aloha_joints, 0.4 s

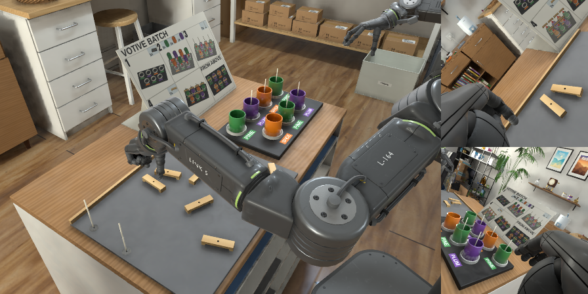R joints 82 71 -84 93 139 -52 -46, 519 -256 187, -3 44 -90, 59 73 34, 81, tips 13 -10 103, 18 89 104, 3 90 105, -11 90 102, -24 88 86. L joints 123 104 -115 93 85 -61 -5, 413 590 155, 0 0 -100, -99 -10 0, 21, tips 13 -16 104, 12 -63 106, 6 -36 62, -8 -34 55, -18 -33 50. Torso joints 634. Base. Camera -129 807 662, 63 -46 -62, -59 -81 1
[2.150, 1.822, -2.002, 1.625, 1.491, -1.068, -0.081, 0.26, 0.013, -0.016, 0.104, 0.012, -0.063, 0.106, 0.006, -0.036, 0.062, -0.008, -0.034, 0.055, -0.018, -0.033, 0.050, 1.431, 1.245, -1.471, 1.625, 2.419, -0.907, -0.802, 1.00, 0.013, -0.010, 0.103, 0.018, 0.089, 0.104, 0.003, 0.090, 0.105, -0.011, 0.090, 0.102, -0.024, 0.088, 0.086, 0.634, 0.000, 0.000, 0.000]

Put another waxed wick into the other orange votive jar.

[2.162, 1.826, -1.998, 1.278, 1.668, -1.085, -0.477, 0.26, 0.013, -0.015, 0.104, 0.012, -0.063, 0.106, 0.005, -0.036, 0.062, -0.008, -0.034, 0.055, -0.017, -0.033, 0.050, 1.432, 1.244, -1.471, 1.625, 2.418, -0.908, -0.801, 1.00, 0.013, -0.010, 0.103, 0.018, 0.089, 0.104, 0.003, 0.090, 0.105, -0.011, 0.090, 0.102, -0.024, 0.088, 0.086, 0.634, 0.000, 0.000, 0.000]
